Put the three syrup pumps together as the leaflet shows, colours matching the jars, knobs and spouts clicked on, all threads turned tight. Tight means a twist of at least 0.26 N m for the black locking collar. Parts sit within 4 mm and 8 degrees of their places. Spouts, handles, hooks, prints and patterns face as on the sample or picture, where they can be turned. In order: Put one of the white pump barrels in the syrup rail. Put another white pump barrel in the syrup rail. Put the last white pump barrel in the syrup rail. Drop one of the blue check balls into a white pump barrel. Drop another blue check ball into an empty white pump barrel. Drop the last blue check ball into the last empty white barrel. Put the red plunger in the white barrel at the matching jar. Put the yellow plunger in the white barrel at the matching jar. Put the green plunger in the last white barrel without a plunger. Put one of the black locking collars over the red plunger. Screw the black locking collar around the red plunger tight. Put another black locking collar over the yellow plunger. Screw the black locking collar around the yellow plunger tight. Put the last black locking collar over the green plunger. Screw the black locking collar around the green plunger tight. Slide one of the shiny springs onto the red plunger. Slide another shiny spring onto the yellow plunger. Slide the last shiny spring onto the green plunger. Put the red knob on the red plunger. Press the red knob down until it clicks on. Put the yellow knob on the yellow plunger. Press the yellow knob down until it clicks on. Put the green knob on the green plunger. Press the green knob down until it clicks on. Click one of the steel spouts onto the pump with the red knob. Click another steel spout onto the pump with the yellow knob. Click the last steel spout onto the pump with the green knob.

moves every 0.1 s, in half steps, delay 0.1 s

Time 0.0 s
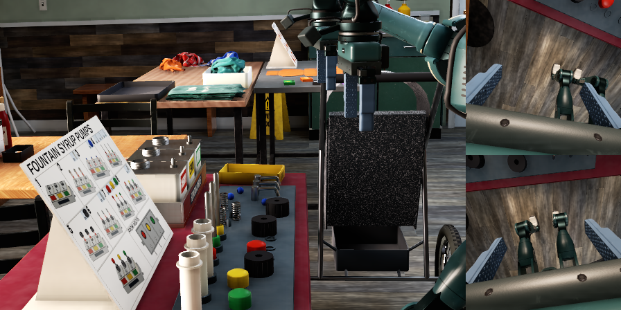C513 R551554649500600500496500600110e573511721 L549555538500600500497500600110e620500516

hold
R500496500 L500496500
R500486500e500486500 L500486500e500486500
R500470500e500470500 L500470500e500468500
R500458500e500458500 L500458500e500458500
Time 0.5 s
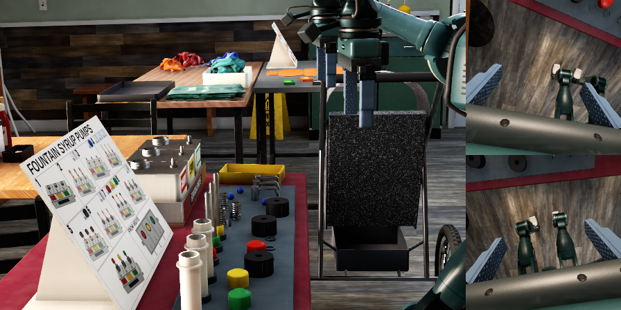C513 R551550649500600500496500600110e573508720 L548551538500600500497500600110e620496516

R500450500e501454497 L500450500e501456502
R500452500e501456497 L500452500e501458502
R500458500e500460500 L500458500e500460500
R500462500e500462500 L500462500e500460500
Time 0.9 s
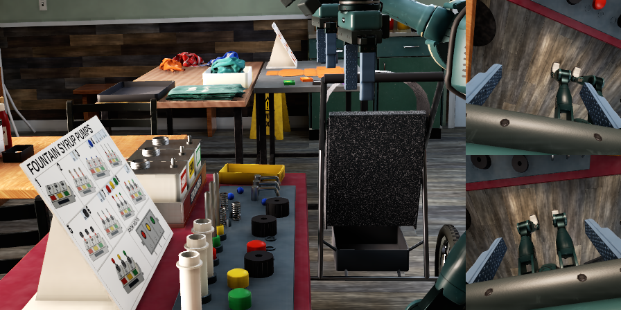C513 R551540649500600500496500600110e574498720 L548540538500600500497500600110e620487517

R500462500e500462500 L500462500e500462500
R500464500e500462500 L500462500e500462500
R500462500e500462500 L500462500e500462500
R500462500e500462500 L500464500e500462500
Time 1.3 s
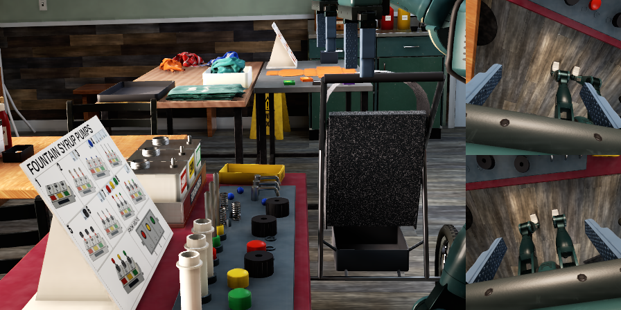C513 R551531649500600500496500600110e574490720 L548532538500600500497500600110e620478517

R500462500e500462500 L500464500e500462500
R500464500e500462500 L500464500e499462498
R500472500e499464503 L500470500e499464498
R500486500e499478503 L500486500e499476498
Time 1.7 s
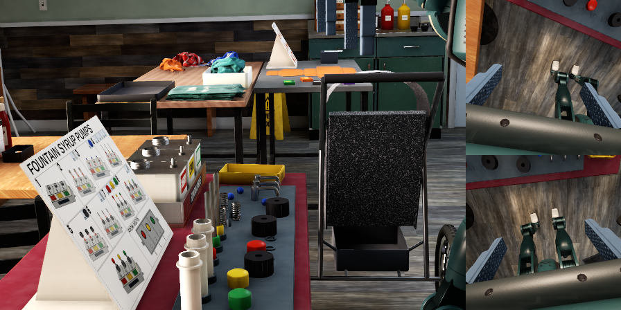C513 R551524649500600500496500600110e574481720 L548524538500600500497500600110e620470516

hold
L500500500
hold
hold
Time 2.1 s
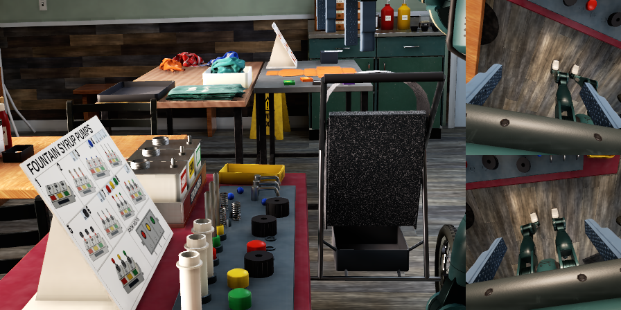C513 R551523650500600500496500600110e573481721 L549524538500600500497500600110e620469516

hold
B502501501
B506505503
B512510505
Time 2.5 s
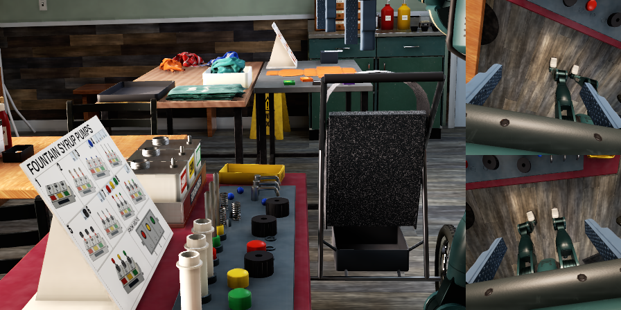C513 R550523649500600500496500600110e572481719 L548524537500600500496500600110e619469515

B518515508
B524520511
B529524513
B533527514
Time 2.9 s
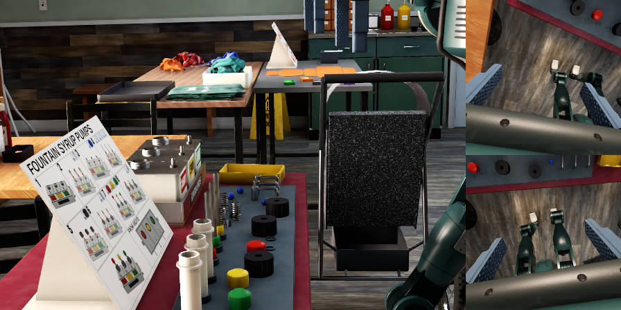C513 R540523636500600500492500600110e560481708 L541524525500600500493500600110e614469506

B536530516
B539533518
B542535519
B543536520
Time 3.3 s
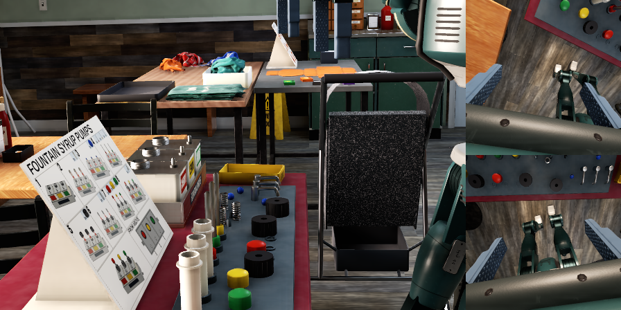C513 R523523615500600500487500599110e539481688 L531524504500600500488500599110e604469489

B544537520
B544537520
B543536519
B541535519
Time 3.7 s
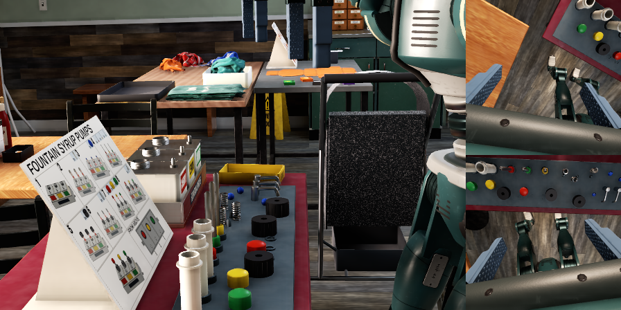C513 R506523590500600500481500598110e518481664 L520524480500600500482500598110e594469469

B539533518
B536530516
B532526514
B527523512
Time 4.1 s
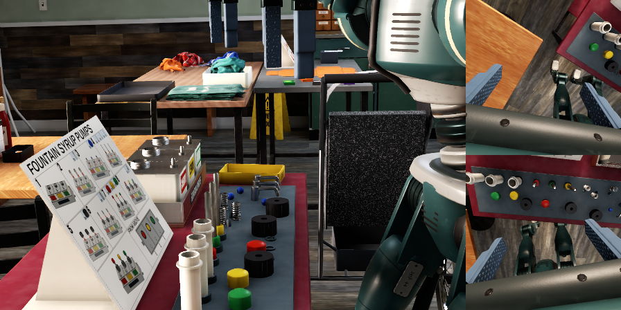C513 R493523568500600500476500597110e501481642 L513524459500600501477499597110e587469452

B522519510
B517514508
B511509505
B505504502
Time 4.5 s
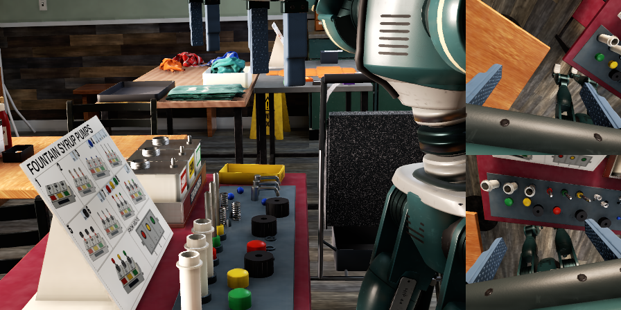C513 R487523557500600500474500596110e493481632 L510524448500600501474499597110e584469443

hold
hold
hold
hold
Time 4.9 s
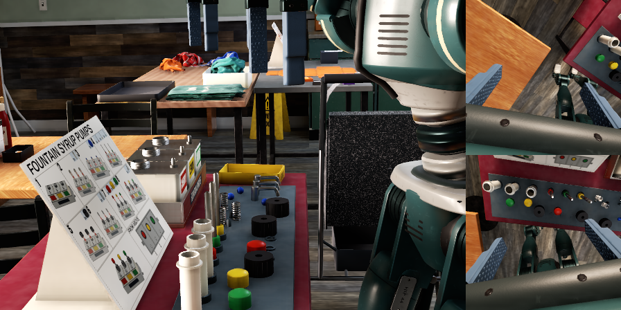C513 R487523557500600500474500596110e493481632 L510524449500600500474500597110e584469443

hold
hold
R503500497499502498500
R508502493496506495500
R515504488493512492500
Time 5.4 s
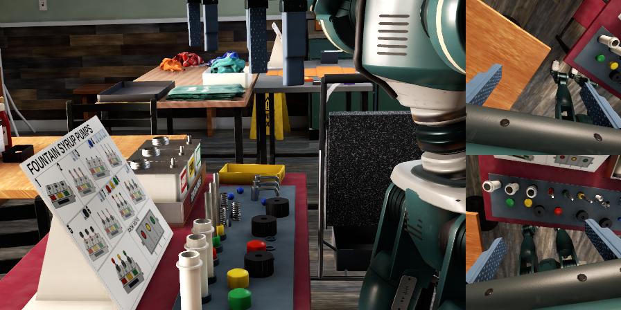C513 R487523557501600499475501597110e493481631 L510524448500600500474500597110e584469443

R520504484491516488500e501500502
R524502478491518486500e503496501
R529502474487524483500e501500502
R536502470487528477500e500502504
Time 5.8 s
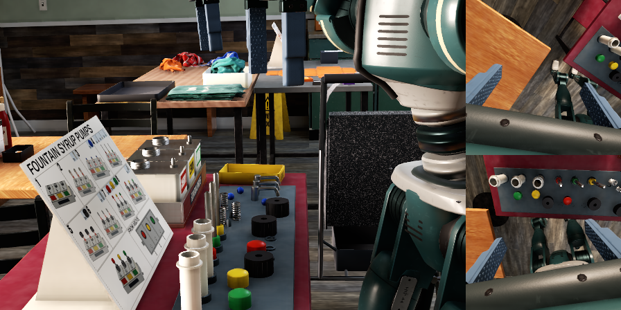C513 R492524553509599492488509599110e493481632 L510524448500600500474500597110e584469443

R539498468486532473500e499504503
R542494463486538469500e500504504
R545490460488542464500e500504504
R546484457489546459500e500502504
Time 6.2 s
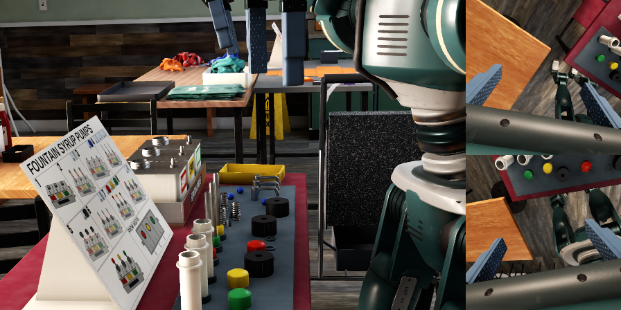C513 R501523545527594477518518597110e493482632 L510524448500600500474500597110e584469443

R547478455491552452500e498506507
R546472453493556447500e498506507
R541464450497556441500e498508505
R537456450499558434500e500506504
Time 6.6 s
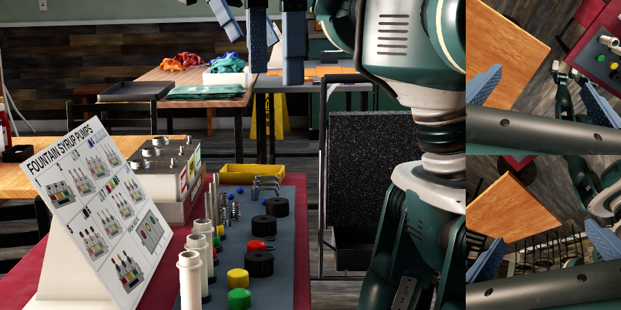C513 R512518535546578458560508580110e492483633 L510524448500600500474500597110e584469443

R528452449503562428500e500506506
R520448450507562423500e498506507
R509444450511562415500e498508505
R494442451515562409500
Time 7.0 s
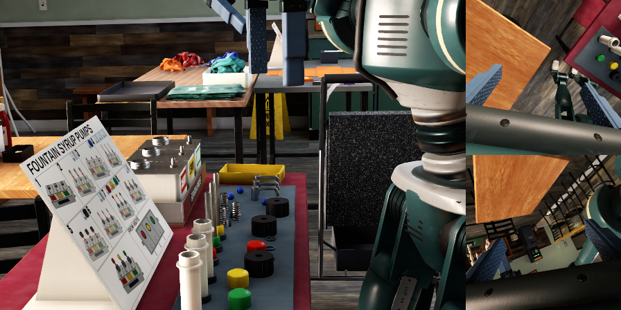C513 R517507524558550436582462544110e492483634 L510524448500600500474500597110e584469443

R481444454517560404500
R467448457520560399500
R452456463520558394500
R439464468520556390500
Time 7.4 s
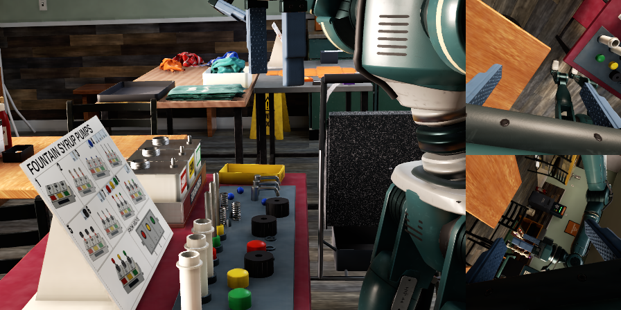C513 R512495514549521415541409501110e492485636 L510524448500600500474500597110e584469443

R425472471518558382500
R411482478513560380500
R402500490509562383500
R402522501510560385500
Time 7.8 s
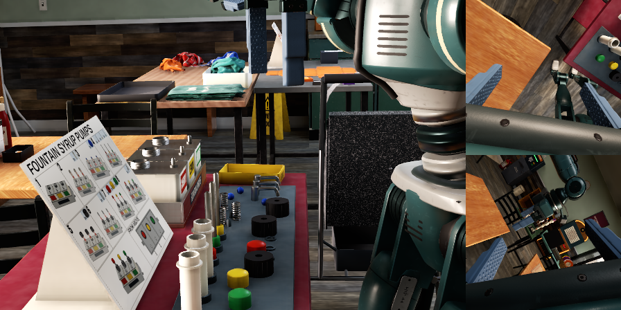C513 R494490508516503401451413490110e492488638 L510524448500600500474500597110e584469443

R407544514508560386500
R417564525509560388500e496520508
R431580537510560391500e499512509
R447592548510560396500e499514509
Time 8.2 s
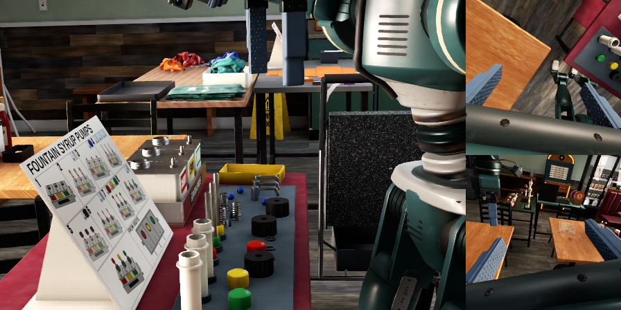C513 R475501511476516404404481521110e491492640 L509524448500600500474500597110e584469443

R464604556512560401500
R481606563515560409500
R500604568517558415500
R517598573520558422500
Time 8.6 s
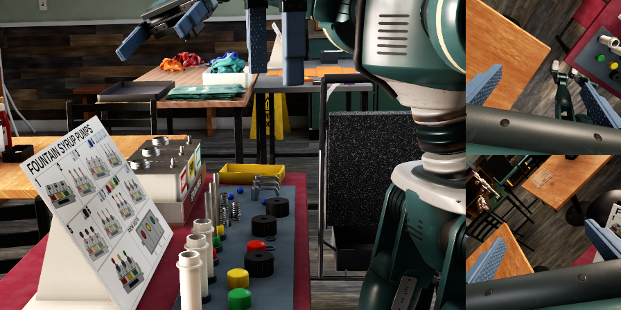C513 R468524524460551424433540562110e491496642 L510524448500600500474500597110e584469443

R528590575523556430500
R538582578524552438500
R544570577526550443500e500512506
R547558574526546450500e500514504
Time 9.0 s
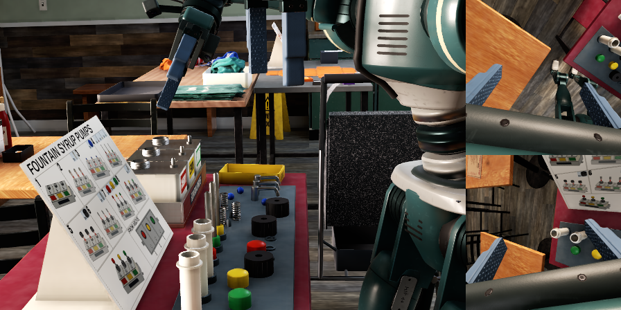C513 R475543541468582452490548587110e491499644 L510524448500600500474500597110e584469443

R550548571527542458500e500512504
R551538566527538464500e500508504
R546528560527532469500e499510503
R541520553524526474500e499506498
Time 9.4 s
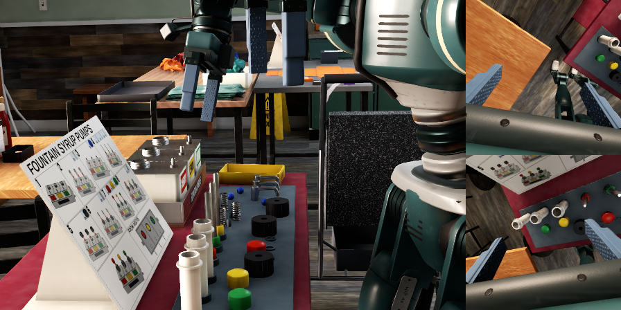C513 R486553557485596478530526592110e491501645 L510524448500600500474500597110e584469443

R537514546522522479500e500502500
R530510540518520485500e501504502
R523506532515516488500e500506500
R517502523512510491500e499504498
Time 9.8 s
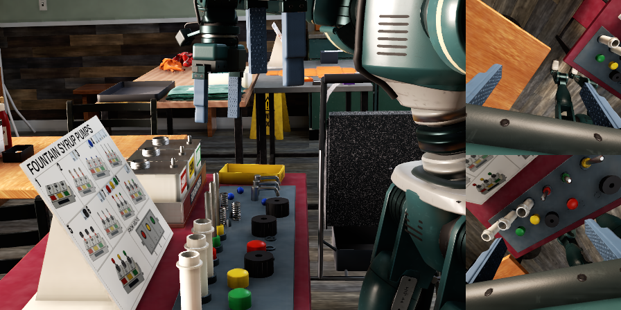C513 R493556567496600495548506588110e491502645 L510524448500600500474500597110e584469443

R512502515509506495500
R505502507
hold
R500500500
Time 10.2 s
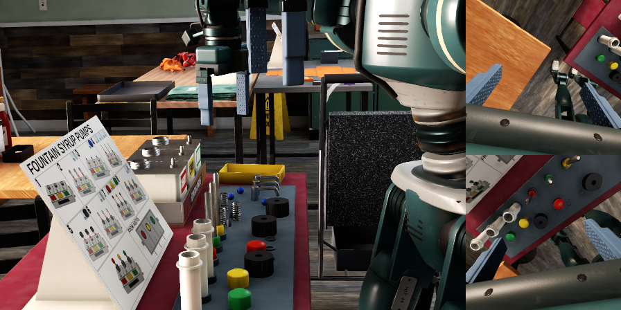C513 R495556570500600500551500586110e491502645 L510524448500600500474500597110e584469443

hold
hold
R496496491500494500460 L514500508
R490494480500488500460 L530500518
R482508464500480500460 L554500531
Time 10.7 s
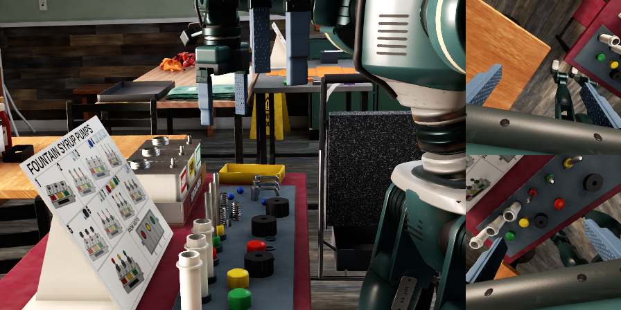C513 R494555568500600500547500588099e490502643 L513524450500600500474500597110e587470442

R475528450500472500460 L573502541
R473544446500468500460 L582502546
R474552448500468500463 L580502547
R476558453500468500500 L561502537
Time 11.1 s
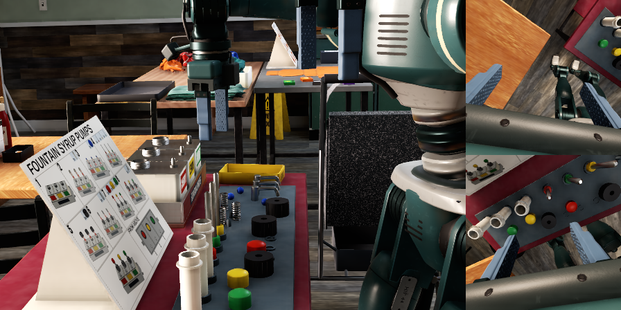C513 R489564556500600500526500597063e487507632 L529524461499600500475500597110e601476439

R477562457500466500500 L539500524
R482566464498466501500 L519500510
R484570470499468503500
R490572478499468503500e500530470
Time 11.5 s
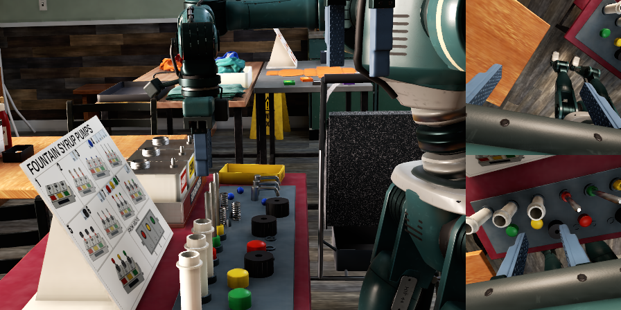C513 R485578548500600500501500600044e486515623 L534524464500600500475500597110e604479438

R493568488500470500500 L500500500
R496552495500478500500
R499534498500486500500
R500516500498492501500
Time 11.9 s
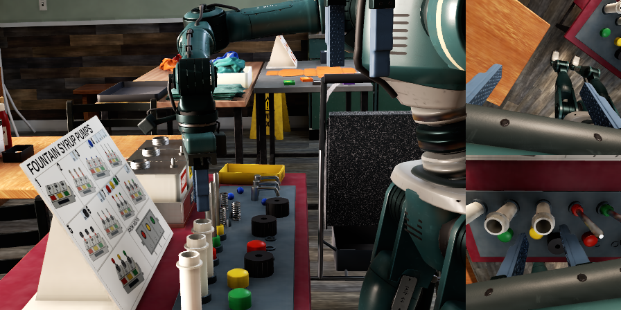C513 R484590546500600501483500599044e486520620 L534524464500600500475500597110e604479438

hold
hold
hold
R500512500
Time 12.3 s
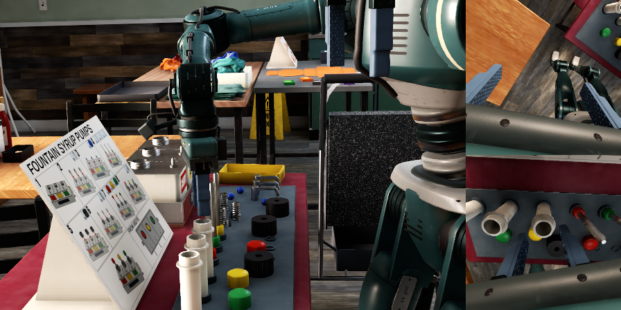C513 R484591546500600500482500598044e486521620 L534524464500600501475499597110e604479438

R502526499503502501500
R502532499
R499528498500500500460
R500518500500500500460
